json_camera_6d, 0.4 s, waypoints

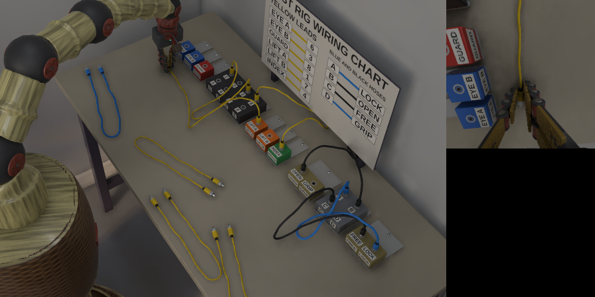R -190 -291 2137, -7 53 85, -87 37 -31, 13. Base. Camera 1502, 1 -63 -78
{"arm": {"position": [-0.190, -0.291, 2.137], "rotation": [0.479, 0.761, -0.437, -0.875, 0.375, -0.307], "gripper": 0.013}, "base": [0.000, 0.000, 0.000]}

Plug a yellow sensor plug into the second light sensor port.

{"arm": {"position": [-0.187, -0.319, 2.104], "rotation": [0.531, 0.693, -0.488, -0.847, 0.424, -0.320], "gripper": 0.000}, "base": [0.000, 0.000, 0.000]}
